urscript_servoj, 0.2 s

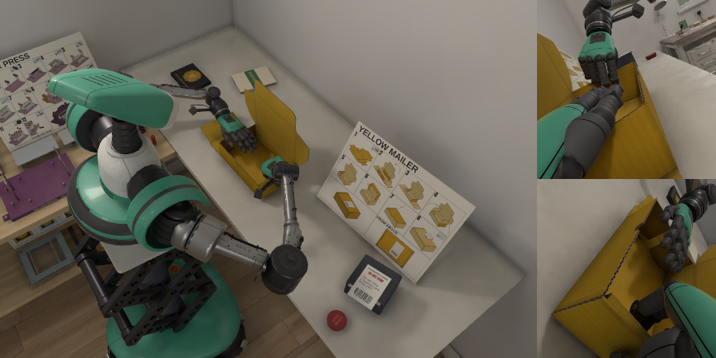R joints 72 58 -78 116 84 -47 -45, 456 -91 840, 30 1 -96, -2 100 0, 4, tips 17 35 123, 23 54 124, 7 54 124, -10 44 56, -22 41 51. L joints 50 57 -62 91 136 -62 -80, 428 131 808, -19 -50 -85, -12 87 -48, 28, tips 50 -105 74, 27 -143 97, 4 -153 102, -18 -145 98, -40 -123 85. Torso joints 221. Base. Camera -102 -839 2061, 35 50 -79, 81 -58 -1
servoj([1.2531, 1.0204, -1.3686, 2.0286, 1.4633, -0.8163, -0.7806]) # right
rq_move(245) # right
set_thumb([0.017, 0.035, 0.123]) # right
set_index([0.023, 0.054, 0.124]) # right
set_middle([0.007, 0.054, 0.124]) # right
set_ring([-0.010, 0.044, 0.056]) # right
set_little([-0.022, 0.041, 0.051]) # right
servoj([0.8671, 1.0013, -1.0764, 1.5845, 2.3804, -1.0763, -1.4019]) # left
rq_move(180) # left
set_thumb([0.050, -0.105, 0.074]) # left
set_index([0.027, -0.143, 0.097]) # left
set_middle([0.004, -0.153, 0.102]) # left
set_ring([-0.018, -0.145, 0.098]) # left
set_little([-0.040, -0.123, 0.085]) # left
set_torso([0.221])
set_base([0.000, 0.000, 0.0000])

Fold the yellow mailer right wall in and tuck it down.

servoj([1.2552, 1.0249, -1.3628, 2.0247, 1.4761, -0.8198, -0.7870]) # right
rq_move(254) # right
set_thumb([0.018, 0.060, 0.112]) # right
set_index([0.021, 0.044, 0.119]) # right
set_middle([0.005, 0.043, 0.118]) # right
set_ring([-0.010, 0.043, 0.057]) # right
servoj([0.8589, 0.9799, -1.0842, 1.5489, 2.3863, -1.0891, -1.4084]) # left
set_thumb([0.051, -0.105, 0.074]) # left
set_index([0.027, -0.144, 0.096]) # left
set_middle([0.004, -0.153, 0.103]) # left
set_little([-0.041, -0.122, 0.085]) # left
set_base([0.000, 0.000, -0.0001])
